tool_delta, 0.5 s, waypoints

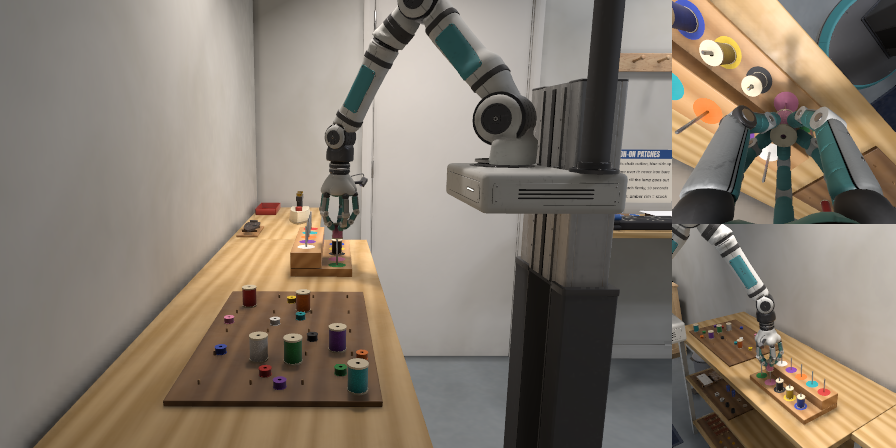R 7 267 1467, -2 100 5, -22 5 -97, 26, tips 0 -20 146, 19 -6 146, 12 17 146, -13 17 146, -20 -7 146. Base. Camera 396, 0 18 98, 100 -1 0

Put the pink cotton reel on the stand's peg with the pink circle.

R500503536500500500485t500513493i490505495m492486492r509483490l512503494 B500500500
